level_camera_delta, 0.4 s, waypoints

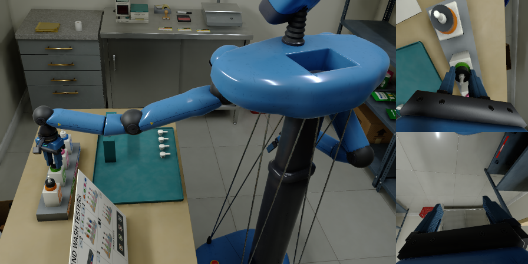R 479 1142 1510, -22 85 47, -90 0 -43, 94. L -499 1014 1155, 2 100 0, -94 2 34, 32. Base. Camera 1160, 4 58 81, 100 -7 0

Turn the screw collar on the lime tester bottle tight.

R500500500 L501500501500502499516 B500500500
